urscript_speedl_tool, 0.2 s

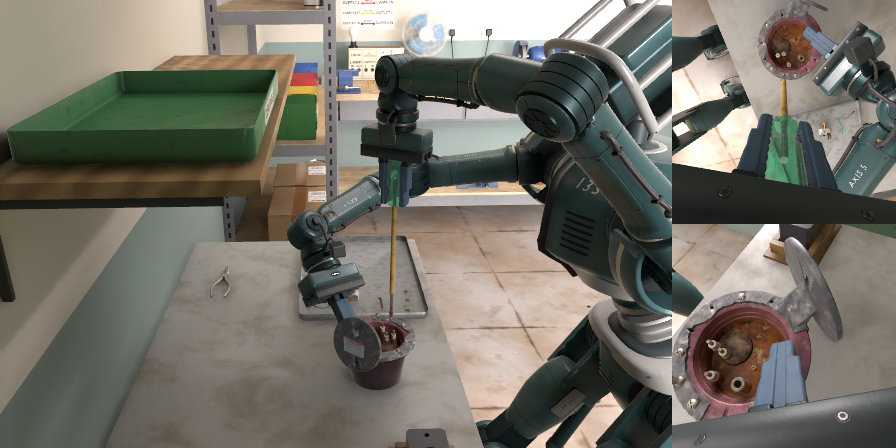R 26 603 919, 40 69 -60, -77 -10 -63, 0. L 98 370 982, 0 100 0, -88 0 48, 23. Base. Camera 703, 0 39 92, 100 1 0

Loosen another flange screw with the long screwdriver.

speedl(in_tool([0.000, 0.000, 0.000, 0.00, 0.00, 0.00]), a=5) # right
rq_move(255) # right
speedl(in_tool([0.001, -0.001, -0.035, 0.01, -0.01, 1.35]), a=5) # left
rq_move(254) # left
set_base([0.000, 0.000, 0.00])
